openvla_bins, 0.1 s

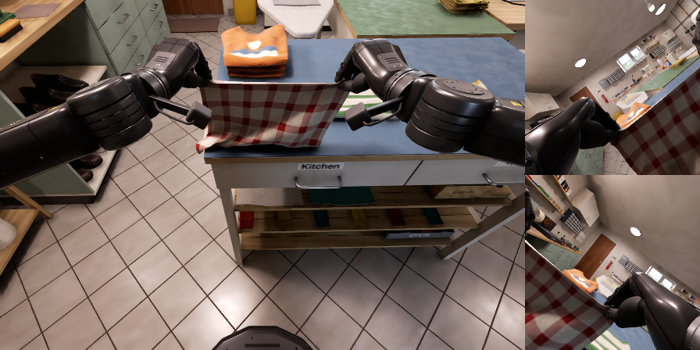R 157 -184 484, -17 -6 98, -18 -98 -10, 0, tips 16 39 125, 22 51 126, 3 48 126, -13 47 122, -28 49 109. L -114 -187 487, 18 -6 98, -19 98 10, 0, tips 15 -42 126, 21 -52 126, 4 -52 127, -13 -47 122, -28 -49 109. Base. Head 0 46. Camera 1308, 0 -62 -79

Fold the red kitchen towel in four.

127 123 124 129 128 128 0 128 128 128 128 128 128 128 128 128 128 128 128 128 128 128 127 123 124 129 128 128 0 128 128 128 128 128 128 128 128 128 128 128 128 128 128 128 128 128 128 128 128
